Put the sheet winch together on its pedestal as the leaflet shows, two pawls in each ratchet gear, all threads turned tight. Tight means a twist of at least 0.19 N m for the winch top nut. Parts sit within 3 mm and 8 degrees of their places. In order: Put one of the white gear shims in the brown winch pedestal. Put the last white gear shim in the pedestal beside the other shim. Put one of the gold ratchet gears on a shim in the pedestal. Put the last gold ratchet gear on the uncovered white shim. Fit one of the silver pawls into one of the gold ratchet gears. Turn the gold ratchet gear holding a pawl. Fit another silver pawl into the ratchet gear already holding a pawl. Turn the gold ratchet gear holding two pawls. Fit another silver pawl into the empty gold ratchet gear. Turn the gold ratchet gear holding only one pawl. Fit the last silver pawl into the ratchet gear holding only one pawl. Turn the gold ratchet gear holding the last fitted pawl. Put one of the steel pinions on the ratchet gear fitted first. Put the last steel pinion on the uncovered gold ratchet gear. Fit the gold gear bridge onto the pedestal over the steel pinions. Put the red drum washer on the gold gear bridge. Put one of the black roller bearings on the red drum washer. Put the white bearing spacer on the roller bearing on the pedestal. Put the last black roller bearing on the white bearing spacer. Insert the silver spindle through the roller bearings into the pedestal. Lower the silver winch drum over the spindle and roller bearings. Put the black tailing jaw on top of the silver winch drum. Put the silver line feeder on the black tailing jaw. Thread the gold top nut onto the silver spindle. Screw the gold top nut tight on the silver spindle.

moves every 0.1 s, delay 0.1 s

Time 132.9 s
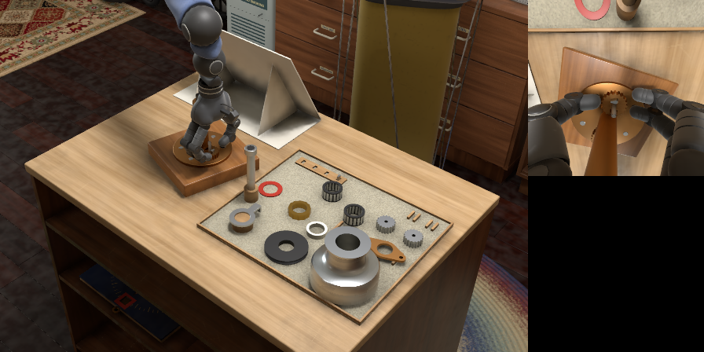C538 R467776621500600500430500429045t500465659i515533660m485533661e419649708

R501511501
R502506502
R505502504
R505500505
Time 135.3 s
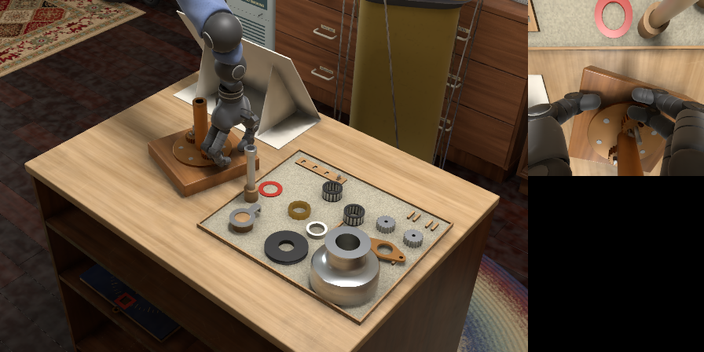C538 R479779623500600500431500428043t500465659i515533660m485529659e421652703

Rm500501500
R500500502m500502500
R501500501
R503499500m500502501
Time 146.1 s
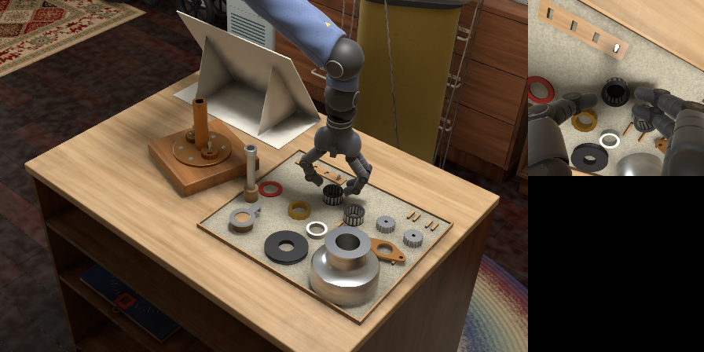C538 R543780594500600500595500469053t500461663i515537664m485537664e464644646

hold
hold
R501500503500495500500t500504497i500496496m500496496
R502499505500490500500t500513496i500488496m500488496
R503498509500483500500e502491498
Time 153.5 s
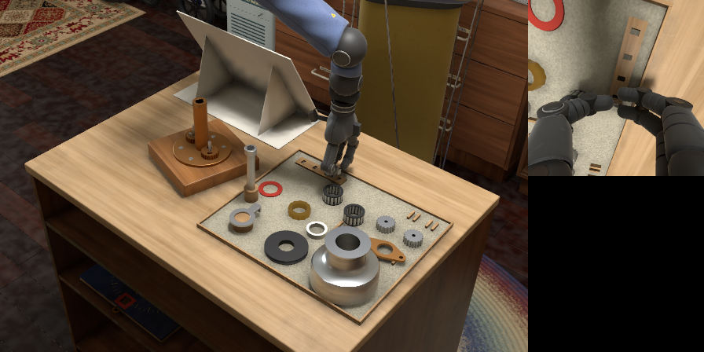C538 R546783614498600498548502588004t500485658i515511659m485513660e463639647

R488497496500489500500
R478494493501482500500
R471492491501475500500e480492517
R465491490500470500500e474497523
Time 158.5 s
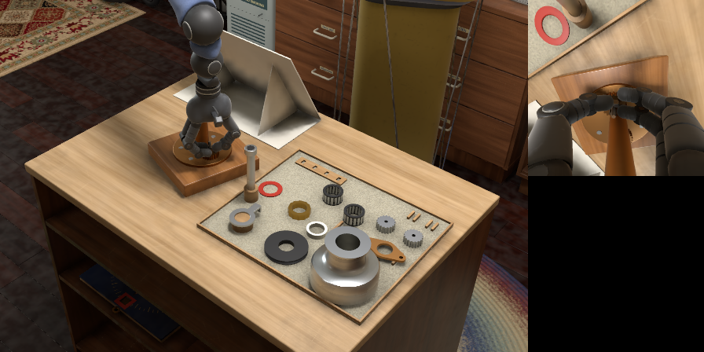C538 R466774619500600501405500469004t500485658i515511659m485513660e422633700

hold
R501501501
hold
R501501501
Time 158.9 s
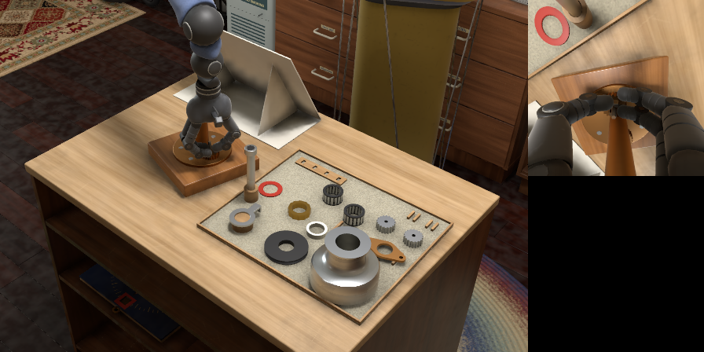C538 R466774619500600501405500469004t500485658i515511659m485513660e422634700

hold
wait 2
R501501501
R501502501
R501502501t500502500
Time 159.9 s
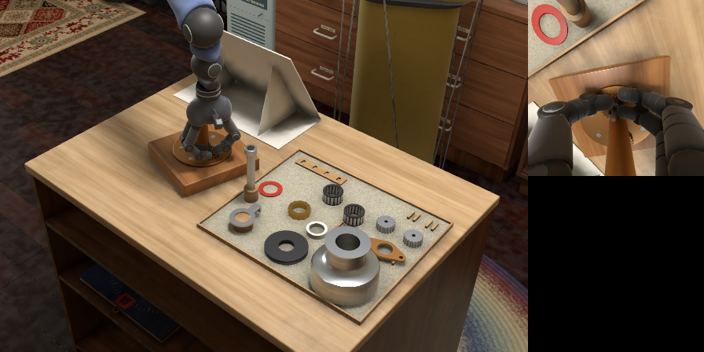C538 R466775619500600501405500469004t500485659i515511659m485513660e422634700

Rt500501499m500498499
Rt500500499m500499500
Rt500498500i500502500m500502500
Rt500497500i500503500m500503500
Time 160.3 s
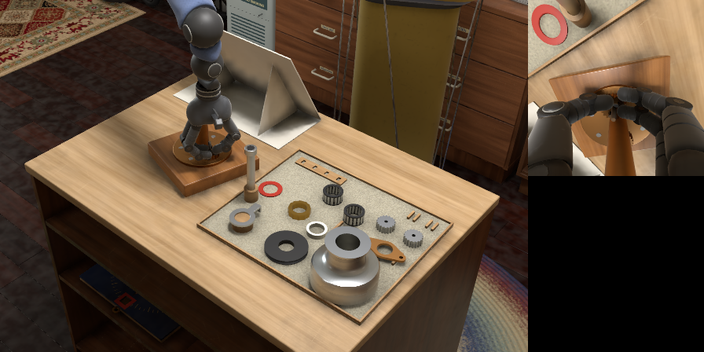C538 R466775619500600501405500469005t500484659i515511659m485513660e422634700

Rt500494500i500506500m500506500
Rt500487502i500514501m500514500
Rt500483501i500518501m500517500
Rt500487501i500515501m500514500
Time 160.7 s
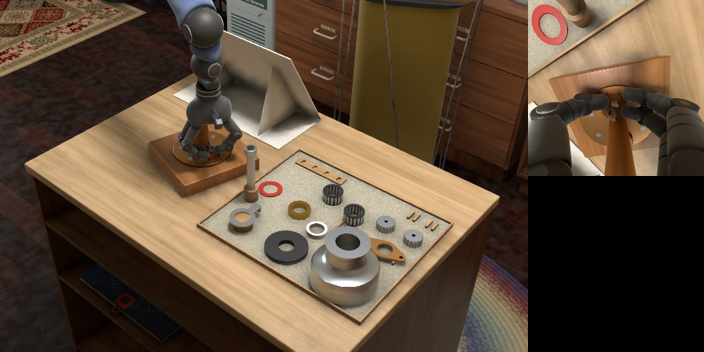C538 R466775619500600500405500469030t500472660i515524659m485525660e422634700

hold
hold
R501499501
R501496501t500501499
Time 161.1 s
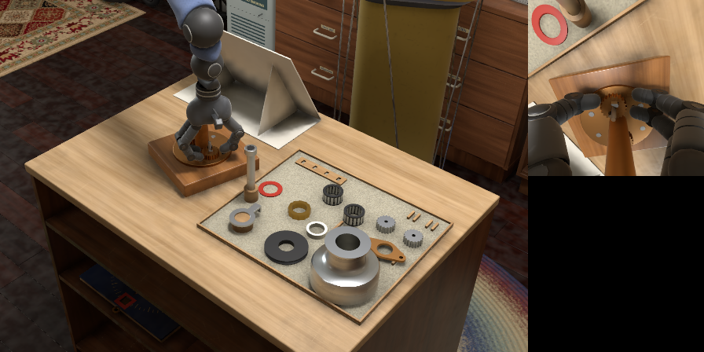C538 R466775619500600501405500469045t500465660i515532660m485533660e422634700

R503494500
R506493497
R510495494t500500499
R514498490
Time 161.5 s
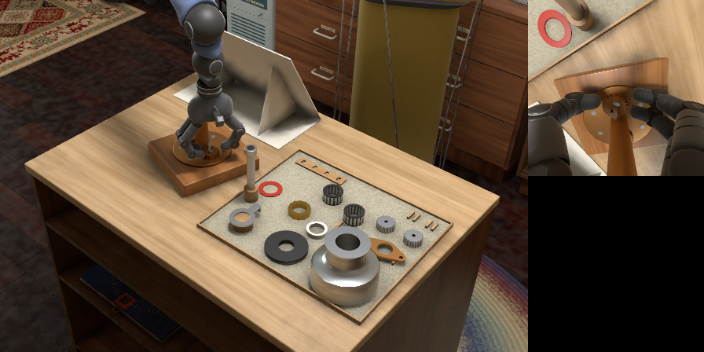C538 R468773618500600500405500469044t500466659i515533660m485533660e422633699

R515501489
R513504491
R509508495
R505513499
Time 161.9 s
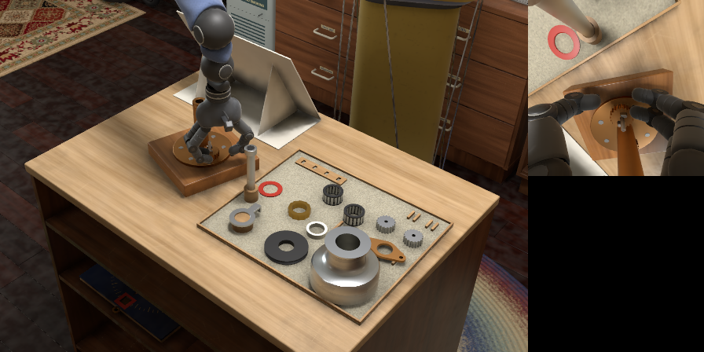C538 R472774614499600501405500469045t500466658i515533660m485533660e425634693

R502513501
R501510502
R501505502
R502502505e498498503
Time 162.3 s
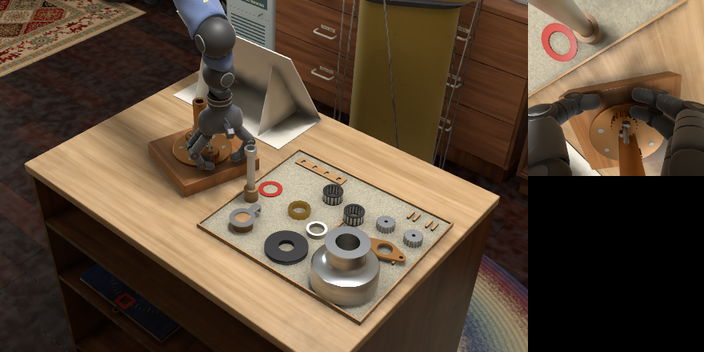C538 R473779614500600501405500469045t500466658i515533660m485533660e425637692

R502501506
R502500505
hold
hold
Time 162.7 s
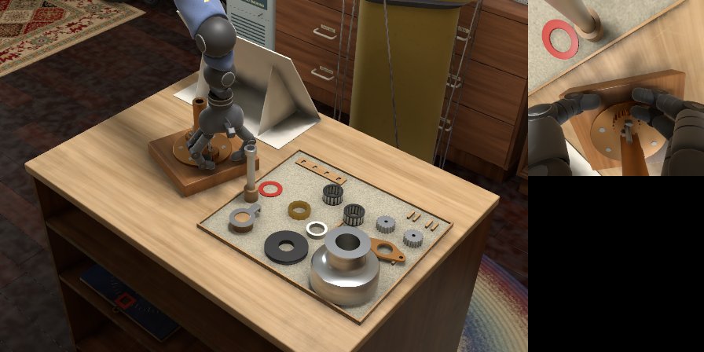C538 R473779615500600500405500469045t500466658i515533660m485534660e425636693

R499500503m500498500
R497500503
R495500504
R495500505
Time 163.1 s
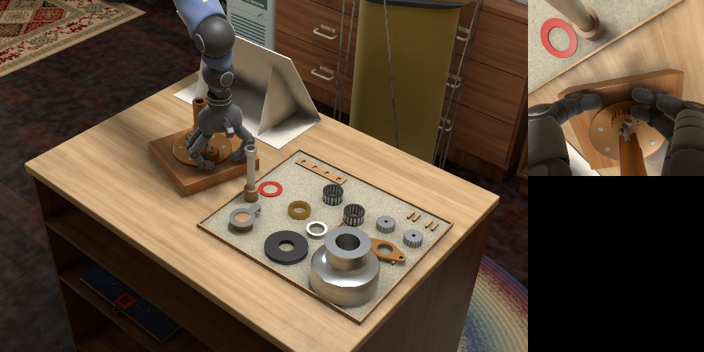C538 R472779616500600500405500469045t500466658i515533660m485534660e425636694

R495500505m500497499
R495501506
R496501506
R496500507
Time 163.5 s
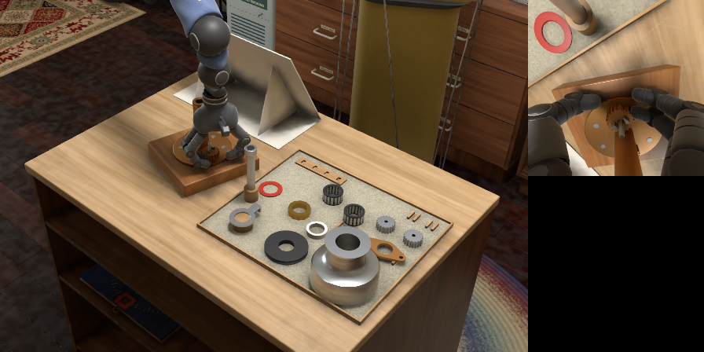C538 R469779617500600500405500469045t500466658i515533660m485534660e424636696

R498500506m500496499
hold
hold
hold
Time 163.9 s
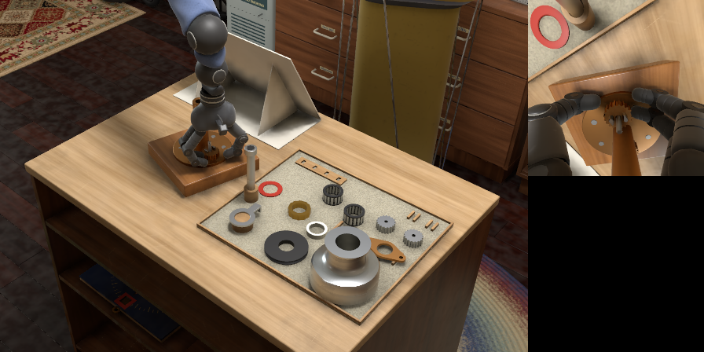C538 R468779618500600500405500469045t500466658i515533660m485534660e423636697

R501500501m500495499
R500500501
R498498500
R497495499
R498489498
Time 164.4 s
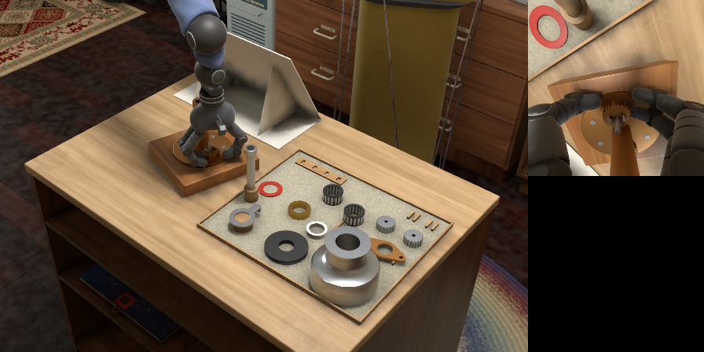C538 R467778618500600500405500469044t500466658i515533660m485531660e423636698

R499483499m500500499
R501478500m500502500
R501476501m500503501
R501478502
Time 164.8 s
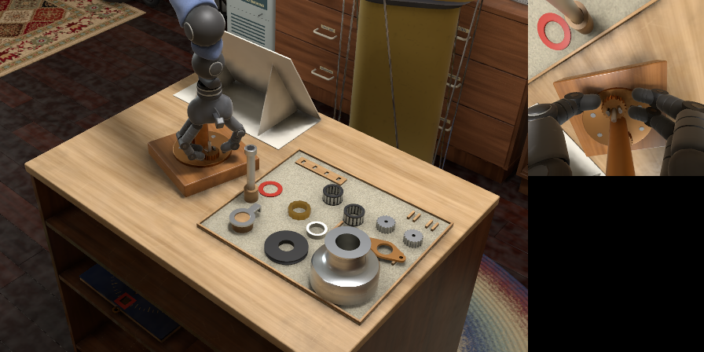C538 R467771617500600500405500469044t500466658i515533660m485531659e422632700

R502484502e498491505
R502490501500500500500e499493503
hold
hold
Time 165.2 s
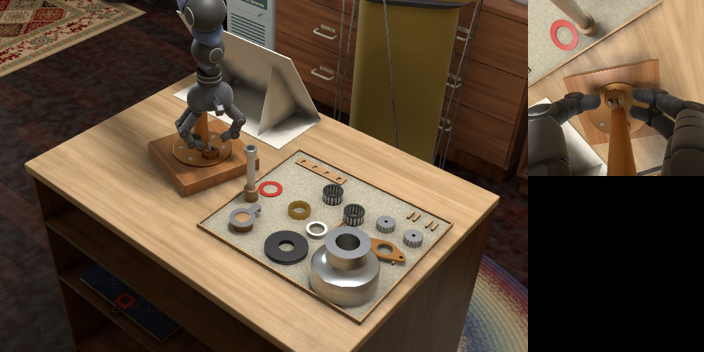C538 R467765618500600500405500469044t500466658i515533660m485532660e421629702

hold
hold
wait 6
R503503499
R504507498
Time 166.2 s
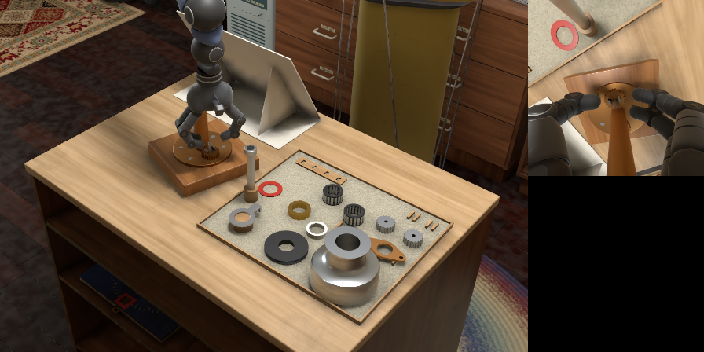C538 R467765618500600500405500469044t500466658i515533660m485532660e421630701

R505512496
R506516495
R507518496
R506518497
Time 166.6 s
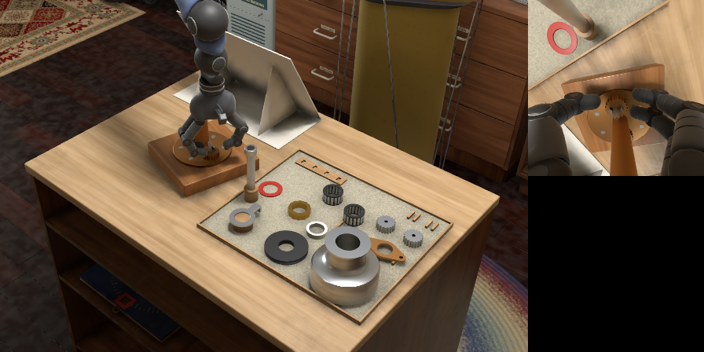C538 R469771615500600501405500469044t500466658i515533660m485532660e423633697

R503517499
R501515501
R501511501
R502508502
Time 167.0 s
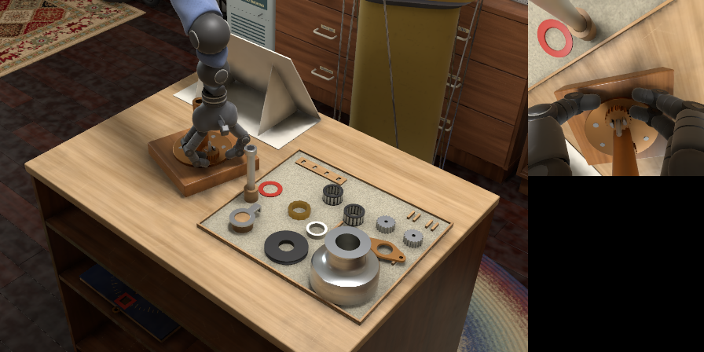C538 R470778615500600501405500469044t500466658i515533660m485532660e424636695

R503504504
R504501505
R503499505
hold
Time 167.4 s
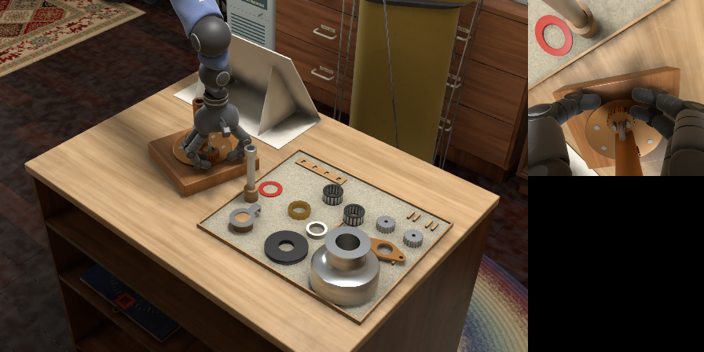C538 R470779616500600500405500469045t500466658i515533660m485534661e424637695

hold
R502500502m500498499
R501500502
hold
R500500502m500497499
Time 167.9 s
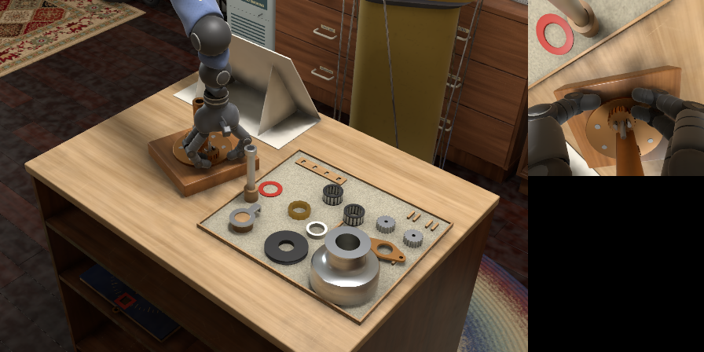C538 R470779616500600500405500469045t500466658i515533660m485535660e424637695

hold
Rm500496499
R501500502
hold
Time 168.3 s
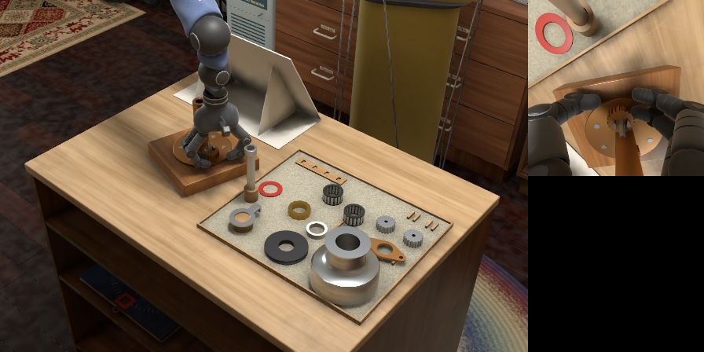C538 R470779617500600500405500469045t500466658i515533660m485534660e424637696

hold
R501500500
R500499499m500496498
R499496498e501494498
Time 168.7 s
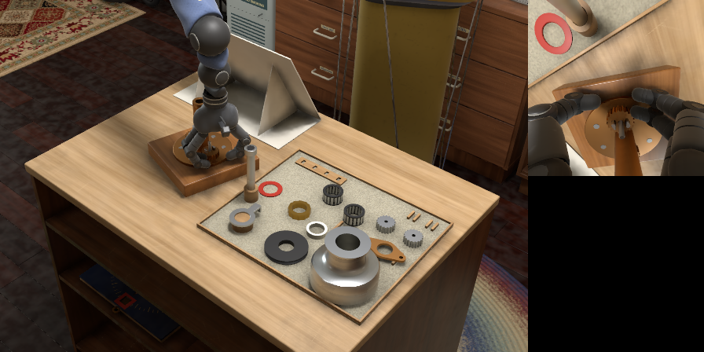C538 R470779616500600500405500469045t500466658i515533660m485533660e424637695

R498491497m500497499e500492500
R499484498
R499480501m500501501
R498476503m500502501
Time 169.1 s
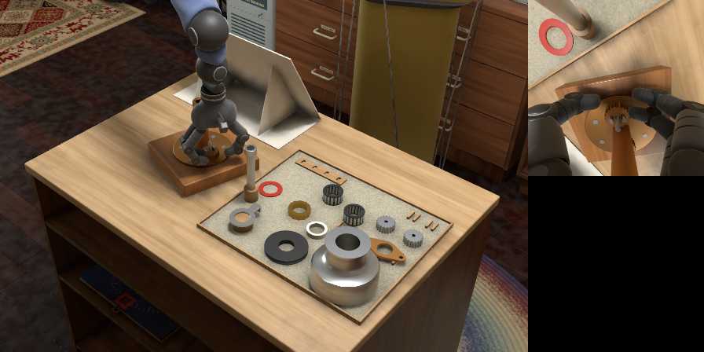C538 R469773615500600500405500469043t500466658i515533660m485530659e423633697

R497478506
R497482507m500502500
R497487506m500501500
R499494503
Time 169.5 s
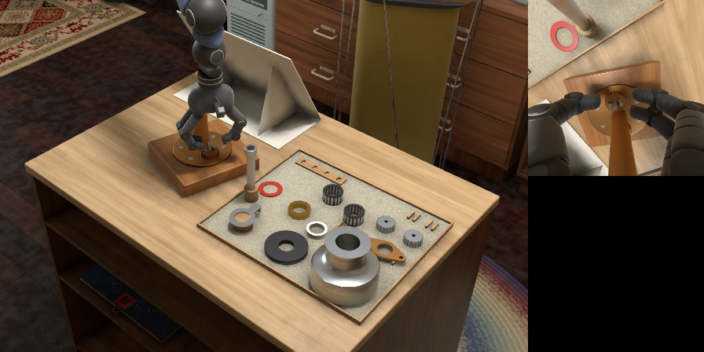C538 R467765618500600500405500469044t500466658i515533660m485533660e421630702

hold
hold
hold
hold
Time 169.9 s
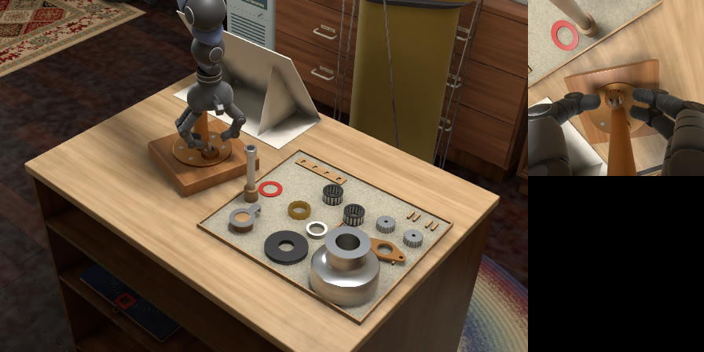C538 R467765618500600500405500469044t500466658i515533660m485533660e421629702

hold
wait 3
R506497498500505500500t500499500i500501500m500501500
R514493495500511500500
R524488490500518500500i500501500
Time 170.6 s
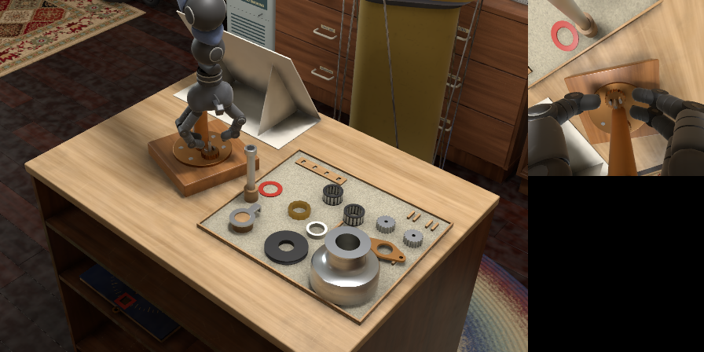C538 R468764617500600500403500474045t500465658i515533660m485533660e422629700

R533485485501525500500e512495476
R539482482501530500500e516494470
R541481481501532501500
R542481482501533500500
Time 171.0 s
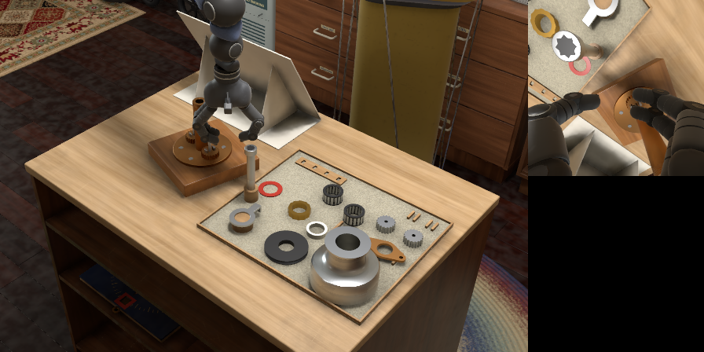C538 R482757610500600501401500513046t500465658i515534660m485533660e428627689

R542483482501533500500
R541487481501532500500
R541493481501532499500e521502470
R542501481500533499500
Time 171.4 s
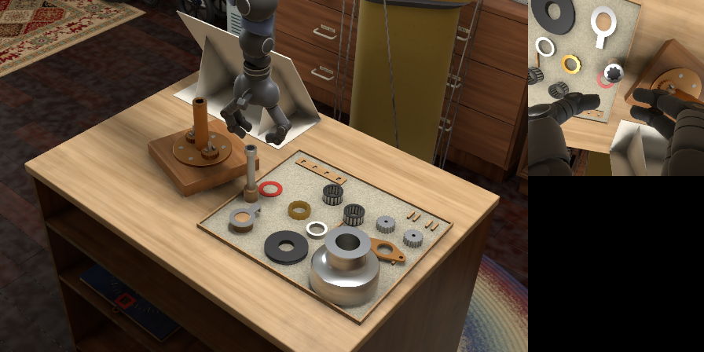C538 R500750602501600503418499558046t500465658i515534660m485533660e436627676

R542508481500533499500
R541514481500533499500
R541517482500533499500
R542517482500533499500e522519474
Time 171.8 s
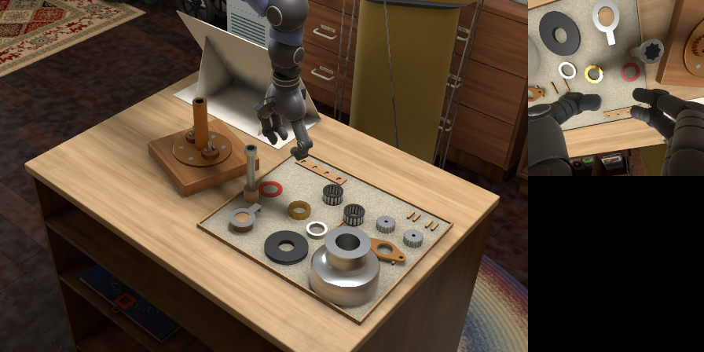C538 R517754593504600503456499590046t500465658i515534660m485533660e446634663

R542517482499532499500e523517475
R541517481499532499500
R541517482499533499500
R541517482499533499500
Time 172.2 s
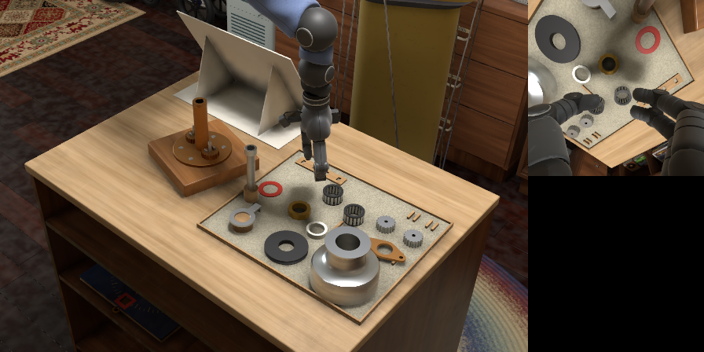C538 R535762585506600501503499600046t500465658i515534660m485533660e456643653

R542517482499533499500
R542517483498532499500
R542517482498532500500
R542517482498533500500e532520480
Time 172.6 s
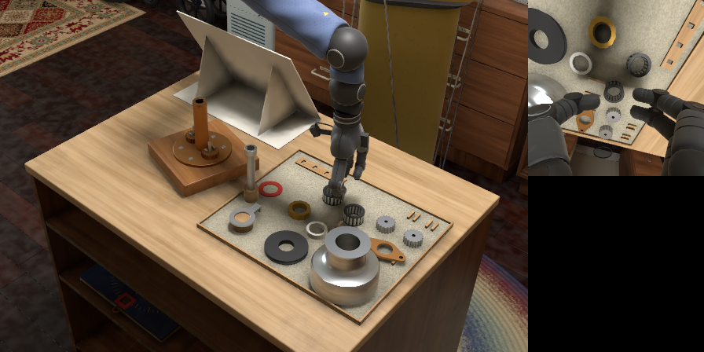C538 R552769577507600497550499586046t500465658i515534660m485534660e469653643

R541517483498532499500
R535517485498528499500
R529517488499523500500
R518514493499514500500
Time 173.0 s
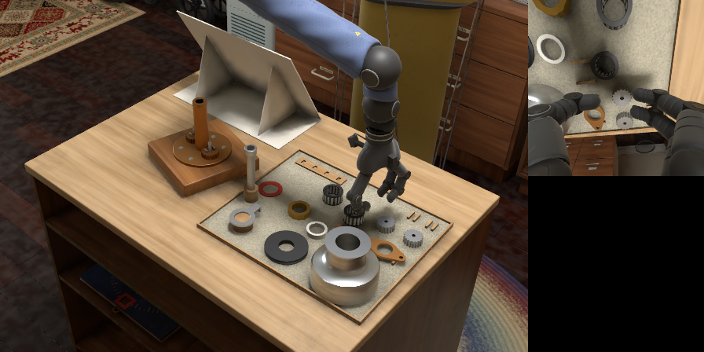C538 R568776569506600493583499556046t500465658i515534660m485534660e483662636

R510511497499507500500
hold
R502501501
hold
